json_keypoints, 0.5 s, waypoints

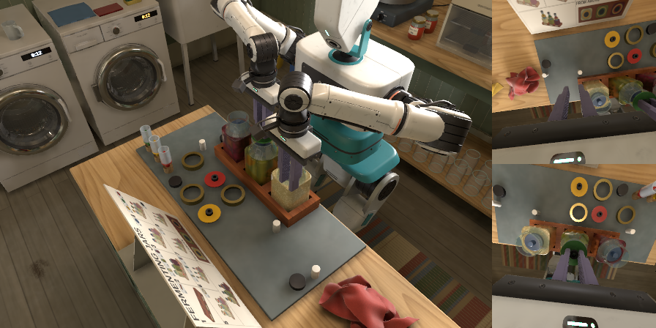R 376 -3 1102, 0 0 -100, 0 -100 0, 21. L 459 201 1128, 0 0 -100, -1 -100 0, 24. Base. Camera 887 640 1824, -40 -57 -72, -80 60 -3
{"right": {"points": [375.8, -3.2, 1221.8, 375.9, 17.0, 1101.8, 375.9, -23.5, 1101.8]}, "left": {"points": [459.5, 200.9, 1248.2, 459.2, 178.7, 1128.3, 459.5, 222.8, 1128.2]}, "base": [0.0, 0.0, 0.000]}

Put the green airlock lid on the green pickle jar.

{"right": {"points": [375.8, -4.0, 1205.0, 376.0, 21.8, 1085.0, 375.8, -29.8, 1085.0]}}
